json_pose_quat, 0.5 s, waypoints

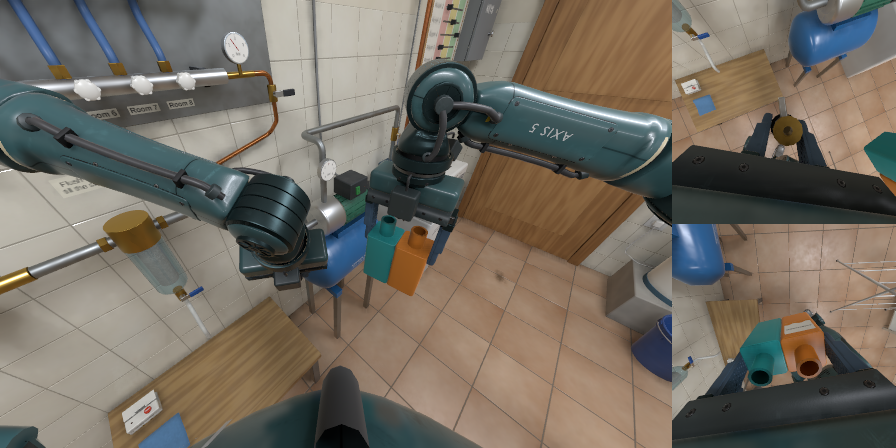R 380 -97 324, 0 0 -100, -54 -84 0, 95. L 368 83 261, 41 8 -91, 21 -98 0, 33. Base. Head 1 39. Camera 115 2 576, 78 1 -63, 2 -100 0
{"right": {"position": [0.380, -0.097, 0.324], "rotation": [0.002, -0.960, 0.281, -0.001], "gripper": 0.095}, "left": {"position": [0.368, 0.083, 0.261], "rotation": [0.021, -0.971, -0.103, -0.213], "gripper": 0.033}, "base": [0.000, 0.000, 0.000], "head": [0.017, 0.680]}

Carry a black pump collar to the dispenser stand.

{"right": {"position": [0.380, -0.098, 0.325], "gripper": 0.091}, "left": {"rotation": [0.020, -0.971, -0.103, -0.214], "gripper": 0.024}, "base": [0.019, -0.007, -0.025]}
